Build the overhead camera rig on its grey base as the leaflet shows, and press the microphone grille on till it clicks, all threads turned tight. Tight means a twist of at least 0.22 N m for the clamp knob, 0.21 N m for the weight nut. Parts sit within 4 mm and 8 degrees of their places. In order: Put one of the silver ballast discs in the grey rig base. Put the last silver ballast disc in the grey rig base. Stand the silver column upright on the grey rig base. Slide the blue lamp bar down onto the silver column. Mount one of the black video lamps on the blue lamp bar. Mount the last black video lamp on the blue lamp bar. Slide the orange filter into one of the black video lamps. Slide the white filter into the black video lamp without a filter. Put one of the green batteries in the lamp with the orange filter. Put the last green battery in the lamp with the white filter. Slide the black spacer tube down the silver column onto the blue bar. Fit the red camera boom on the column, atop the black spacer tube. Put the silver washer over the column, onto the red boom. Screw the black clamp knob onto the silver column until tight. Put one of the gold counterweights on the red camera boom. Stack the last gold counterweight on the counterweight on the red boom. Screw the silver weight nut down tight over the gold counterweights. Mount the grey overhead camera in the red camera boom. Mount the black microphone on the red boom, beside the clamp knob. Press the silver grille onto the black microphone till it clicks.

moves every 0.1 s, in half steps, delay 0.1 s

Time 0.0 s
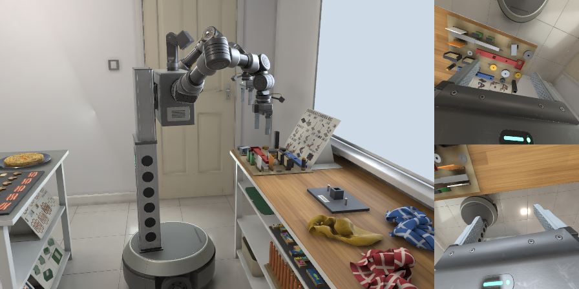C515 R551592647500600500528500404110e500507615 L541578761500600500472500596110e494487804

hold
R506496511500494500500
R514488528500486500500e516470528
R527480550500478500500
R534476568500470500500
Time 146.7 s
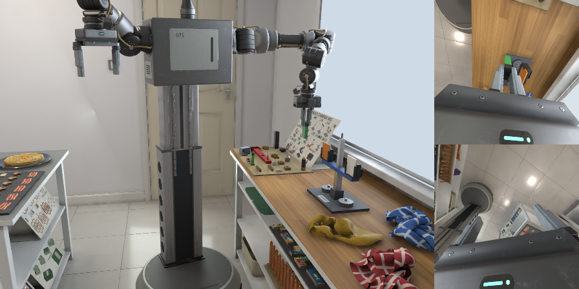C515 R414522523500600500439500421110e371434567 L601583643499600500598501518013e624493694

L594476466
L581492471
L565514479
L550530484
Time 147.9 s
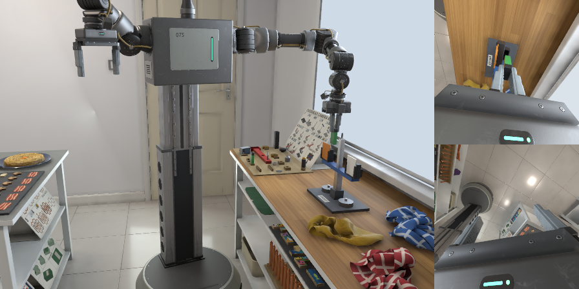C515 R414522523500600500439500421110e371433567 L627589633500600500598500518013e625493688

hold
L499506502500498500500
L497514503503498499500
L497518503503498499500
L497518501
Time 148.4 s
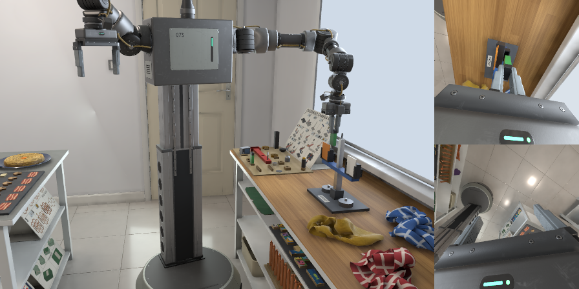C515 R414521523500600500439500421110e371433567 L627591634500600501598500519013e625494686

L498522499
L497528501
L496534500
L496534500
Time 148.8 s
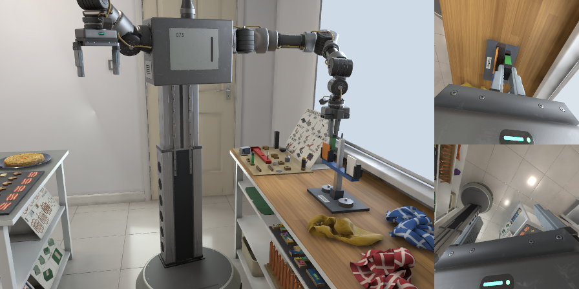C515 R414522523500600500439500421110e371433567 L626597634500600501598500519013e625496685

L498530499
L498524499
L500514500
hold
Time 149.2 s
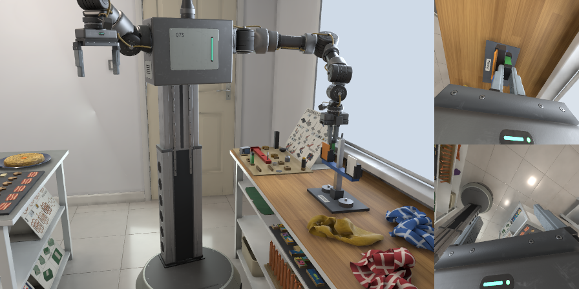C515 R414522523500600500439500421110e371433567 L626602634500600501598500519013e625498683

hold
hold
hold
hold
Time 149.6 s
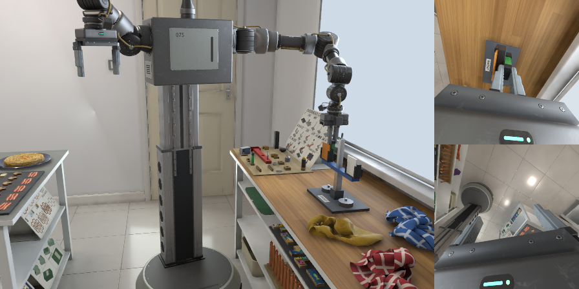C515 R414522523500600500439500421110e371433567 L626602634500600501598500519013e625498683

L500510500
L500520500
L500522500
L500516500
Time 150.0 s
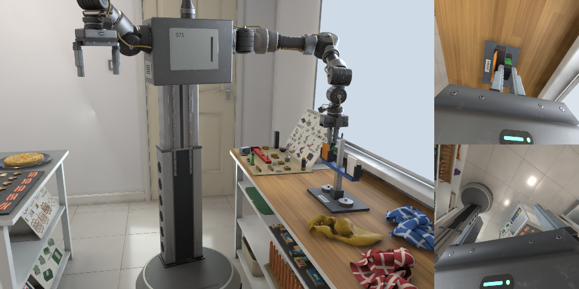C515 R414522523500600500439500421110e371433567 L626605633500600501598500519013e625499682

L500508500
hold
hold
hold
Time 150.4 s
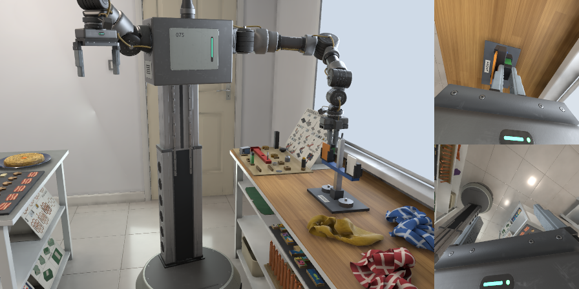C515 R414522523500600500439500421110e371433567 L626606633500600501598500519013e625500682

L500502500500500500510
hold
hold
hold
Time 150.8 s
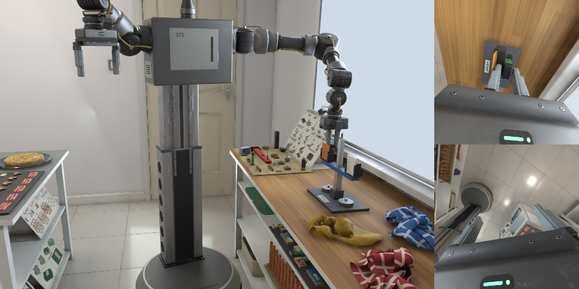C515 R414522523500600500439500421110e371433567 L626606633500600501598500519023e625500681

hold
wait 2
L500474500
L497452501
L492442503
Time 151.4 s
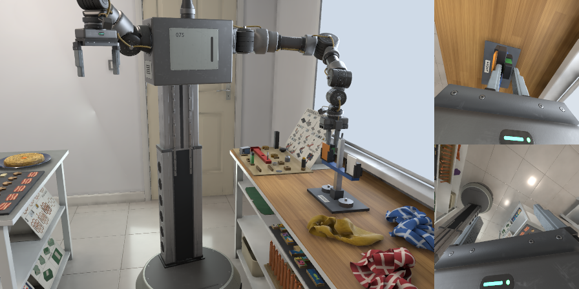C515 R414522523500600500439500421110e371433567 L626603633500600501598500519023e625498683

L481450509
L465464516
L448482522
L427504535
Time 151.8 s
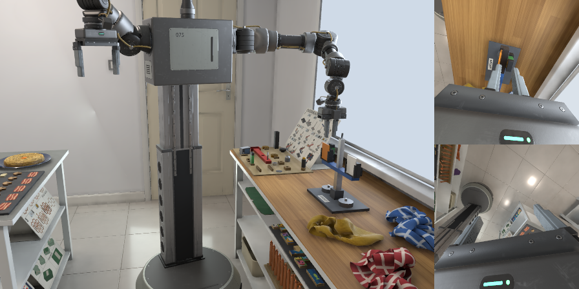C515 R413522523500600500439500421110e371433567 L621594636500600501598499519023e625496689

L412520546e499506519
L404532553e498510514
L404538553e499518508
L405546558e498528504
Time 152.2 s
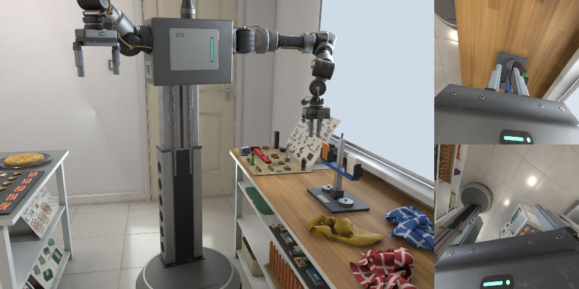C515 R414522523500600500439500421110e371434567 L606598643501600501598499519023e625497691

L410548560e497534501
L413548563
L414548566499500502503
L415548569
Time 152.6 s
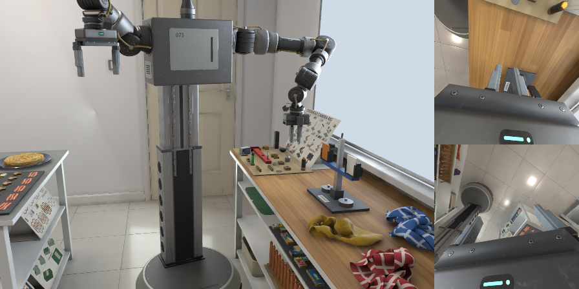C515 R414522523500600500439500421110e371434567 L588607655501600501598499519023e624504691

L419548570e491554507
L423548576
L424546579
L426542584
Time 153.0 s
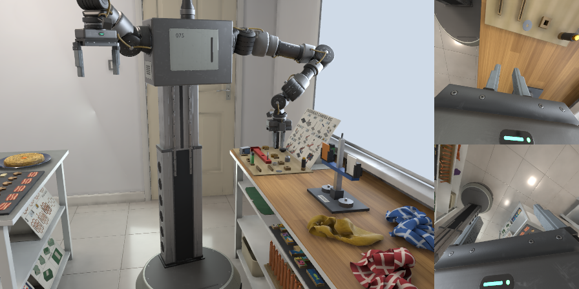C515 R413522523500600500439500421110e371434567 L570618671500600501598500519026e622517693

L429540587
L440534588497502501500
L451530586
L462524586
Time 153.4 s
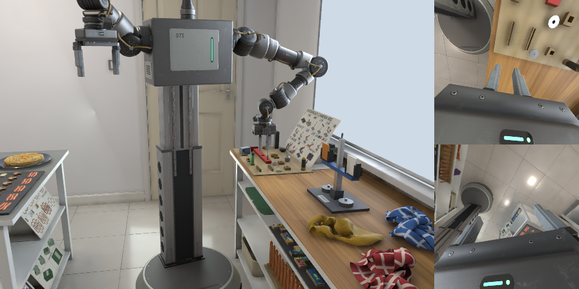C515 R414522523500600500439500421110e371434567 L557625687500600501598500519026e618525702

L463522593e458548560
L471518601
L479512602
L489508593
